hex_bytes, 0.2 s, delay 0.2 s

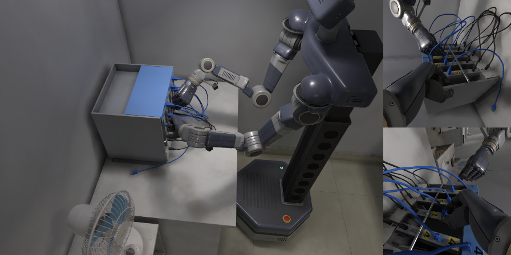R -94 997 967, -69 72 6, -13 -4 -99, 1, tips 15 36 124, 16 59 126, 7 45 63, -10 43 57, -22 42 51. L -112 978 786, -70 70 15, -15 5 -99, 9, tips 15 -30 124, 15 -64 125, 7 -43 74, -10 -40 66, -22 -39 59. Base. Camera 1234, -1 77 64, 100 2 0

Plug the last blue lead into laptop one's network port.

7E87F88187DF8087DBFFF8088537D68137C17DD800800800800800800800800800800800800800800800E87800800800800800800800800800800800800800800800800800800
